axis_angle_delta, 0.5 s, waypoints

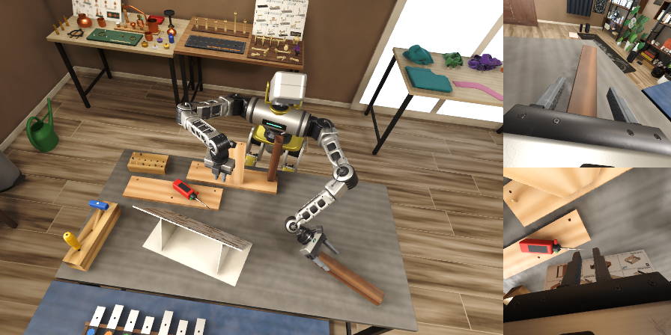R 468 -123 970, 0 0 -100, 0 100 0, 21. L 576 406 824, 26 90 -34, 96 -28 0, 74. Base. Camera 1108 165 1921, -61 -15 -78, -33 94 8

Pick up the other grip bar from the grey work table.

left position: 0.7 2.4 -3.9; rotation: -0.84 0.22 -0.49 0.1
base: 0.0 0.0 0.0
